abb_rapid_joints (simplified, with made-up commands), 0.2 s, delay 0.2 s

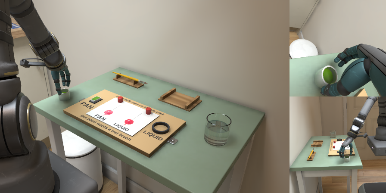R joints -51 19 -8 118 -30 8 39, 397 313 846, 0 0 -100, 83 55 0, 54, tips 12 6 105, 20 73 105, 6 72 106. Torso joints 480. Base. Camera -77 -404 1248, 71 53 -47, 60 -80 1
MoveAbsJ [-51.3,18.9,-8.4,118.1,-30.0,7.8,39.2], v10, fine, tool0;
g_MoveTo 53.7;
Set_thumb [12.4,6.0,104.8];
Set_index [19.9,72.6,105.5];
Set_middle [5.6,72.1,105.7];
Set_torso [479.6];
Set_base [0.0,0.0,0.0];

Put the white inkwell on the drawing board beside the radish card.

MoveAbsJ [-52.7,21.5,-10.2,118.1,-30.6,5.1,40.7], v60, fine, tool0;
g_MoveTo 54.2;
Set_thumb [12.6,6.4,104.7];
Set_index [19.9,72.3,105.5];
Set_middle [5.5,72.3,105.7];
Set_base [-0.1,-0.2,0.0];
